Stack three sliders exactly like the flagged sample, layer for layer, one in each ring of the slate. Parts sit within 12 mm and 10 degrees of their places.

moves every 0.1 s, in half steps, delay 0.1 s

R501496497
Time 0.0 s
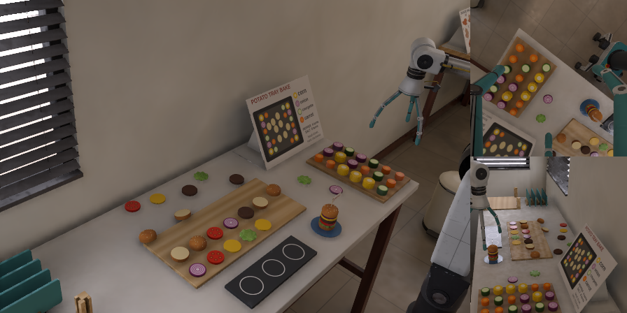C532 R667697627500600500440500420175t500404700i583548700m417548700e744634577

B498499505
B493498518
B486495536
R500498496 B479492551
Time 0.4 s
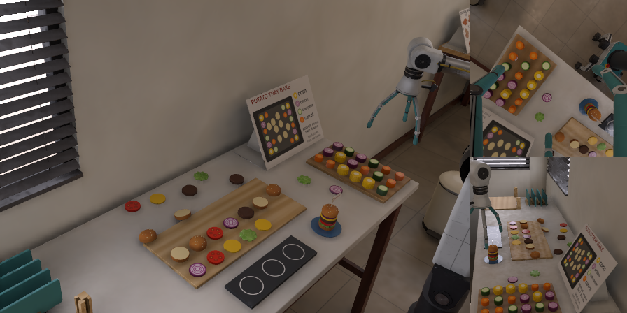C532 R663697627500600500443500418175t500404700i583548700m417548700e742634579

B475490562
B473490568
B473490568
B475491562
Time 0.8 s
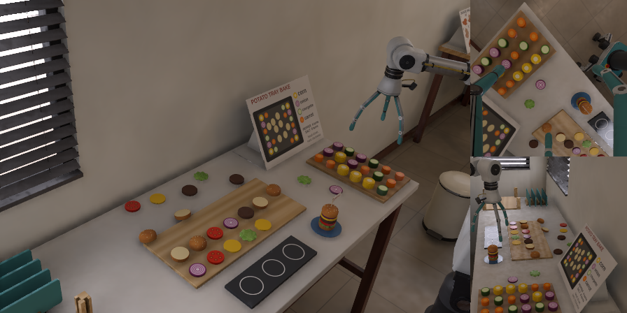C532 R644697623500600500459500409175t500404700i583548700m417548700e732634590

B480492550
B487495535
B494498517
hold
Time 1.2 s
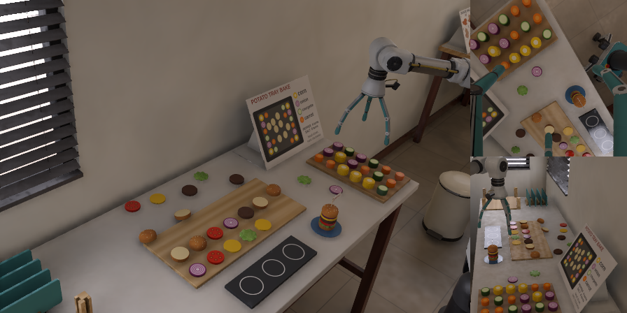C532 R631697619500600500471500404175t500404700i583548700m417548700e720634598

hold
hold
hold
hold
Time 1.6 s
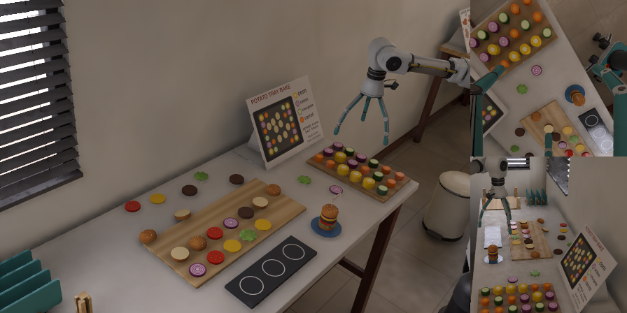C532 R630697618500600500471500404175t500404700i583548700m417548700e720634598

hold
R501502497
R503510496e501502497
R501524497e501510497
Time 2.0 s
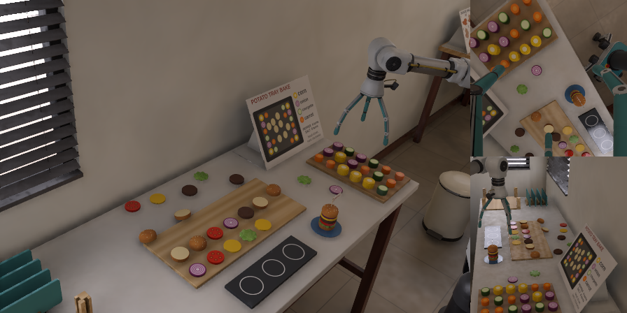C532 R630697618500600500471500404175t500404700i583548700m417548700e720634598

R501540497e503524496
R501552497e503534496
R503566496e503538496
R503564496e503538496
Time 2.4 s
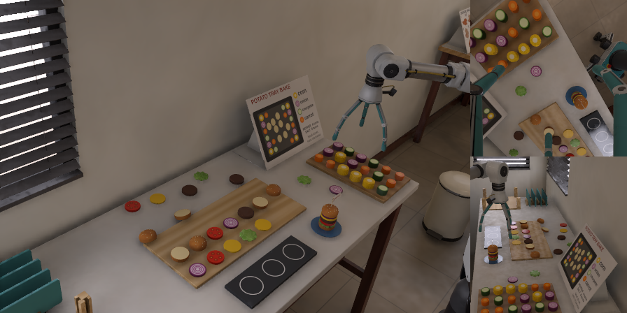C532 R631704618500600500471500404175t500404700i583548700m417548700e720637598

R501558497e501536497
R501548497e501534497
R500542496e499534498
R500542496e499532498
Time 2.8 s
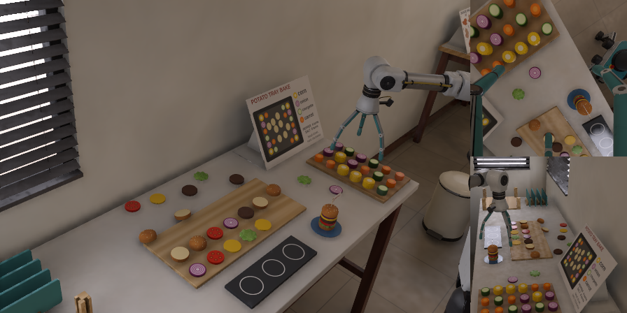C532 R630714618500600500471500404175t500404700i583548700m417548700e720643597

R501538497e498530496
R501548497e498534496
R501550497e498538496
R501552497e498538496
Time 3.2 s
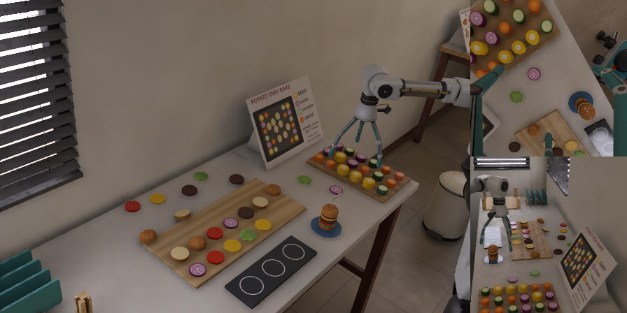C532 R630721618500600500471500404175t500404700i583548700m417548700e720648597

R501550497e498536496
R503548496e495532496
R503550496e497534495
R501552497e495534496
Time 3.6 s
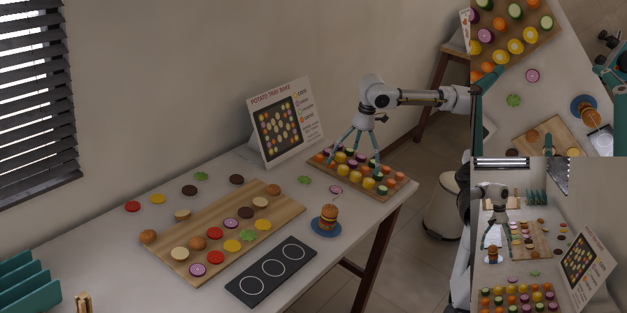C532 R631730618500600500471500404175t500404700i583548700m417548700e720654596

R501548497500500500500e495532496
R501544497e495530496
R501542497e495526494
R501544497e495526491
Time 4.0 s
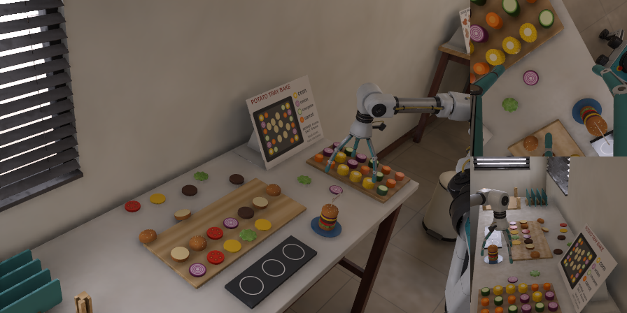C532 R630738618500600500471500404175t500404700i583548700m417548700e720659595

R503542496e494526489
R503534496e496522488
R503520496e497512490
Re499502494
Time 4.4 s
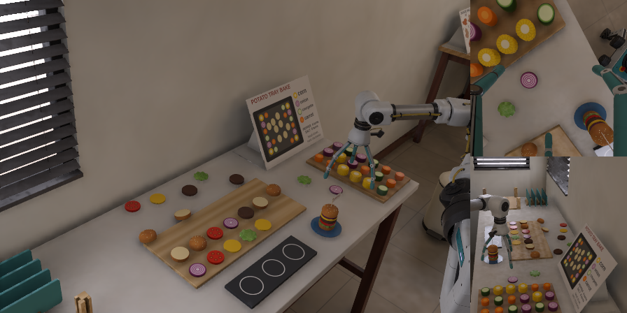C532 R631744618501600500471500404175t500404700i583548700m417548700e719663594

hold
hold
hold
hold
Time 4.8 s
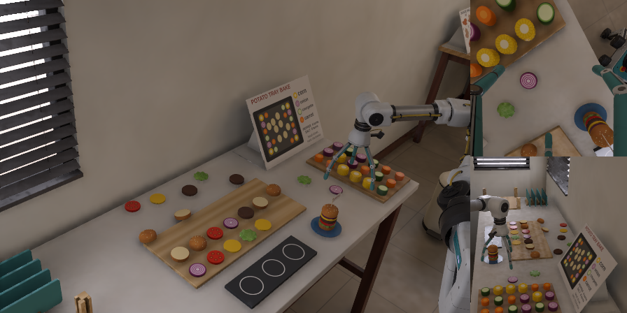C532 R631745618500600500471500404175t500404700i583548700m417548700e719662593

R476500492t500505500i495497500m505497500
R450502486501500502500t500511500i491495500m509495500
R416508478t500512500i490494500m510494500
R393512472t500511500i491495500m509495500
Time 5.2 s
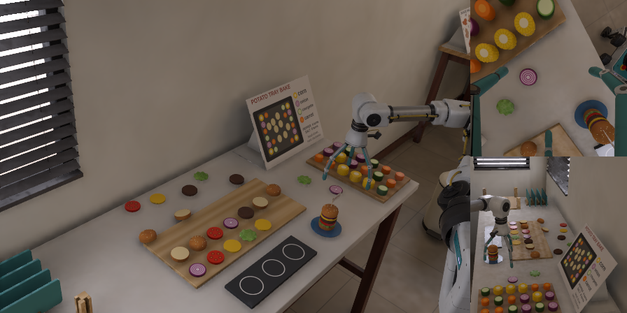C532 R626745617500600500471500404161t500413700i576544700m424544700e717664594

R377514467t500511500i490495500m510495500
R372516465t500511500i491495500m509495500
R369518464t500511500i491494500m509494500
R369520464t500511500i491494500m509494500e345672522
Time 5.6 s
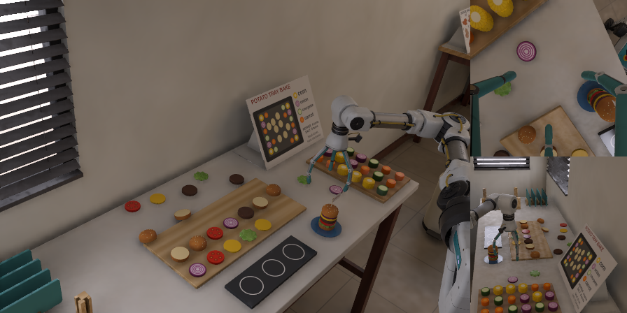C532 R607748613500600500471500404133t500428700i563537700m437537700e701682604

R369520464t500511500i490494500m509495500e344632507
R366518463t500511500i490495500m510495500e350580497
R366518463t500511500i490495500m510495500e363538492
R366518463t500511500i490494500m510494500e370510488
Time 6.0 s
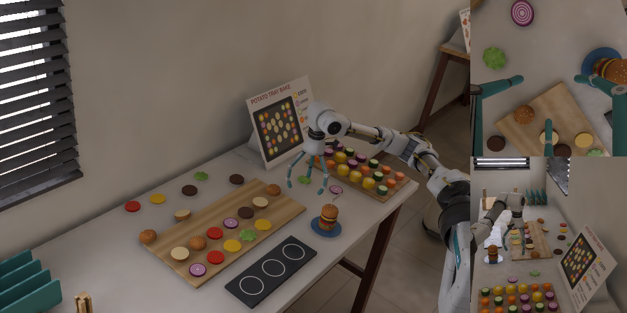C532 R587752608500600499471499404104t500443700i551529700m449530700e677706607

R369518464t500512500i490494500m510494500e377494485
R369518464t500511500i490494500m510494500e378496478
R374518466t500505499i494497499m506496499e382502471
R381520467t500519496i477487495m523486495e392496470
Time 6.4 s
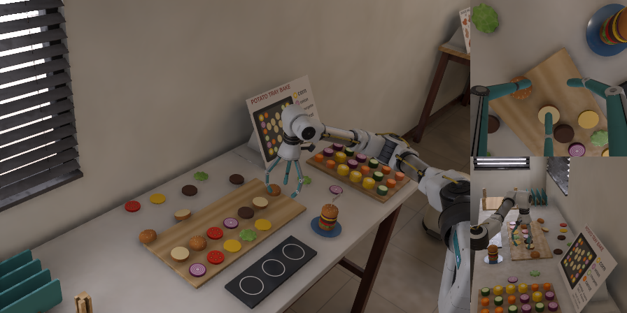C532 R565755603500600500471500404074t500458700i538522700m462522700e657707605

R403522474t500501500i498499500m502499500e411496472
R424520479
R454514485
R478506491
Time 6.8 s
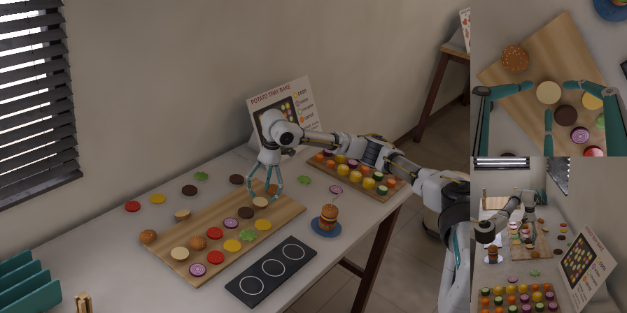C532 R550758599500600500471500404065t500460699i533519699m466519699e641706600

hold
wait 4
R503496496
R502494495
hold
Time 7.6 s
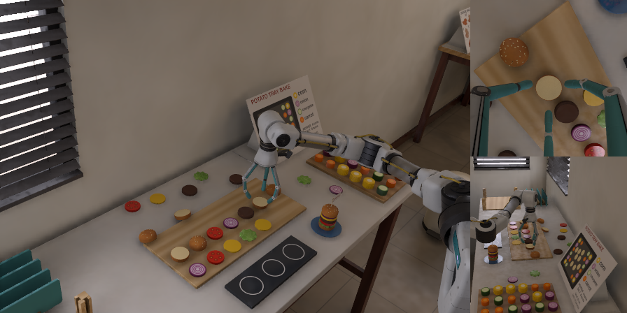C532 R548759599500600500471500404068t500459699i535520699m465520699e638707599

hold
hold
R504522498
R506546499
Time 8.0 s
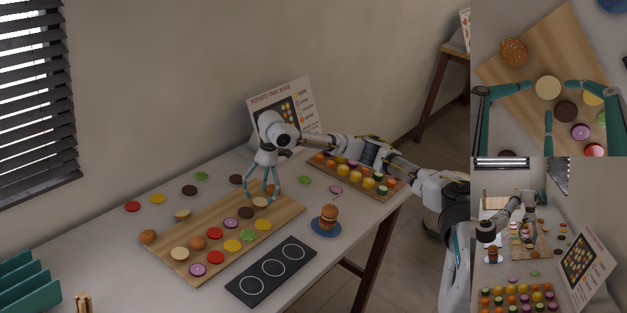C532 R548759598500600500471500404068t500459699i535520699m465520699e638707599

R506556499
R505548497t500503500i498499500m502499500
R503526496500500500500t500508500i493496500m507496500
Rt500502500i499499500m501499500
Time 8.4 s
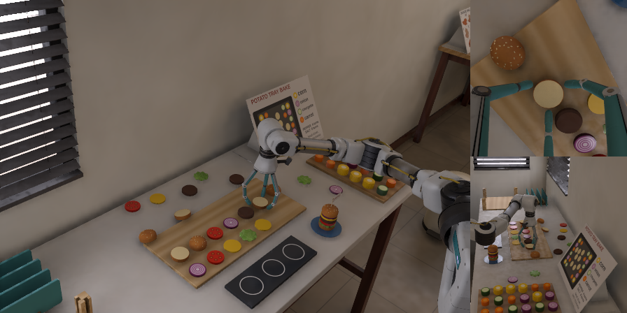C532 R549767599500600500471500404065t500461700i534520699m466520700e640710599

Rt500504499i494496499m506496499
R501496497t500502500i498499500m502499500
R501490497t500504500i496498500m504498500
R501480497t500501500
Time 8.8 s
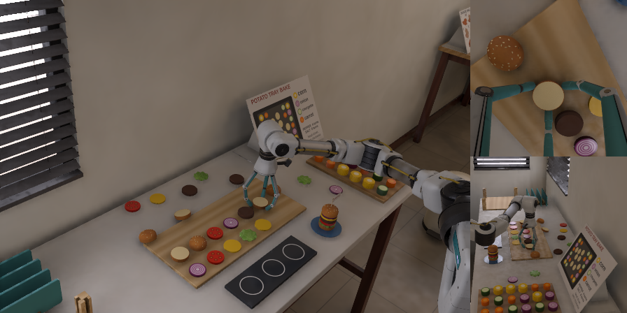C532 R549768598500600500471500404056t500466699i530517699m470517699e640710599

R501464497t500503499i495497499m505497499
R501454497
R501460497
hold
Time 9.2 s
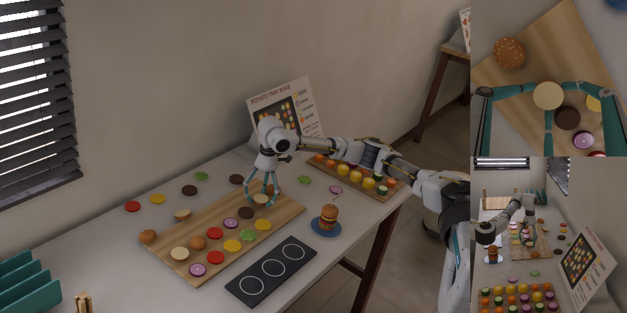C532 R549763598500600500471500404054t500466699i529517699m471517699e640709599

hold
hold
hold
R511496474
R523496448
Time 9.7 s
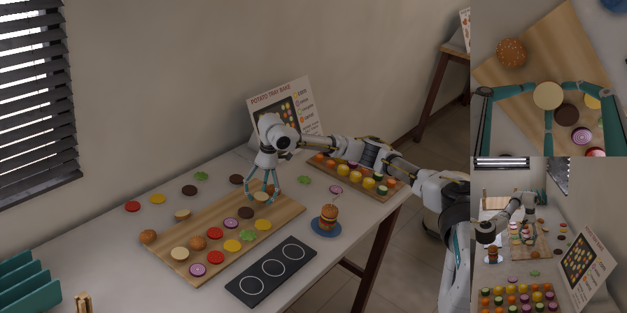C532 R549761598500600500471500404054t500467699i529517699m471517699e639708599

R539496414
R548496392e528506510
R555498375e525506509
R556498369
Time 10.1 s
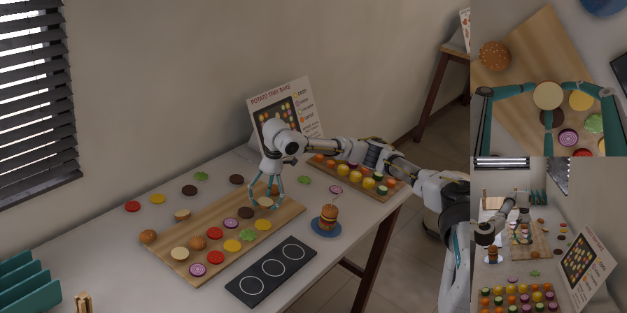C532 R553761588500600500471500404054t500467699i529516699m471517699e642709600

R557500367
R557500367
R557502367e501490502
R557504367e493488499
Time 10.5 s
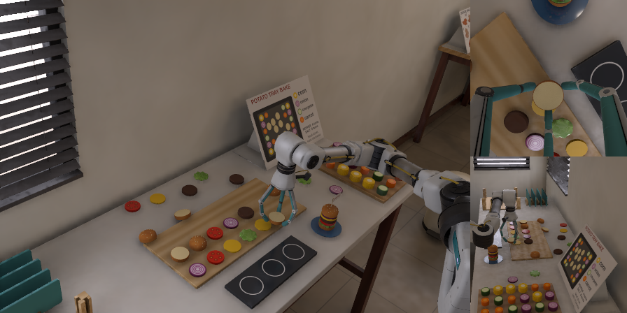C532 R561762568499600501471501404053t500467699i529516699m471516699e645710601

R555508375
R549516387
R538526413
R527530439t500501500i497498499m503498499
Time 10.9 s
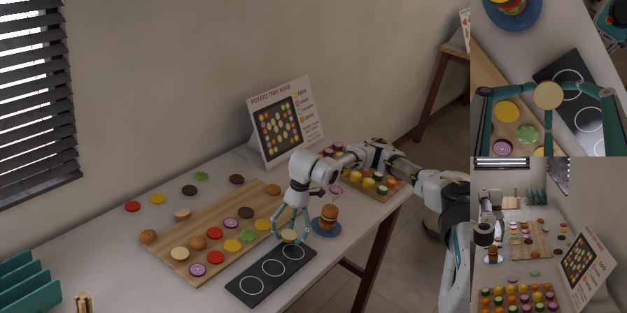C532 R570763548499600501471501404053t500467699i529516699m471516699e643709600

R516526465i499499500m501499500
R507518483t500499500i501500500m499500500
Rt500499500i501501500m499501500
Rt500498500i502501500m498501500
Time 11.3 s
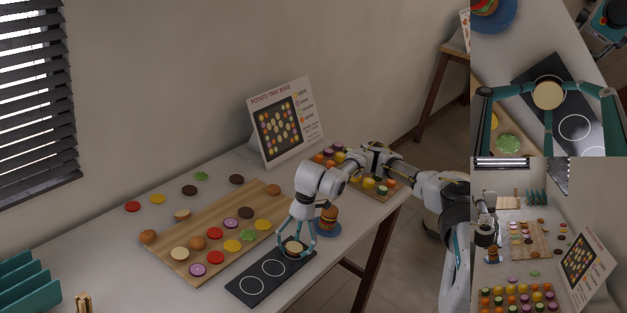C532 R573767541500600500471500404055t500466699i529516699m471516699e641712599

Rt500497500i502502500m498502500
Rt500495500i505503500m496503500
R502498499
Rm497502500
